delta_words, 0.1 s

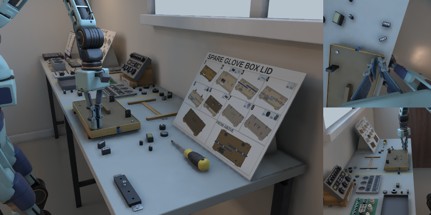R -229 365 894, -2 100 -6, -57 -6 -82, 8. Base. Camera 422, 0 33 94, 100 1 0

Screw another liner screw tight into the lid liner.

R down 1 tipnear 1 cw 29 tipright 2 close 2 B500500500
